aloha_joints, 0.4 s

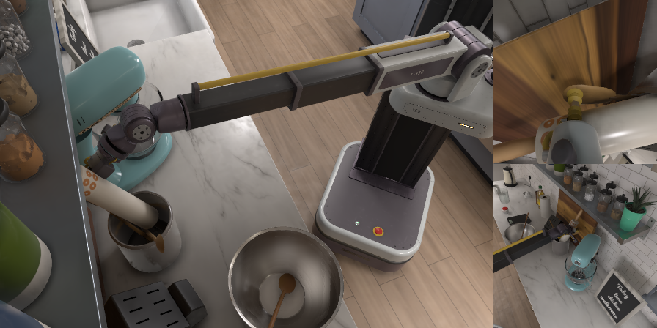R joints 42 97 211 245 12 -38 86, 882 -710 256, 72 -47 -50, -32 41 -85, 0. Torso joints 650. Camera 1151 -175 1012, -51 -24 -83, -41 91 0
[0.730, 1.698, 0.211, 0.245, 0.211, -0.668, 1.496, 0.00, 0.650]

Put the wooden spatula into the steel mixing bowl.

[0.728, 1.694, 0.213, 0.247, 0.212, -0.665, 1.495, 0.00, 0.650]
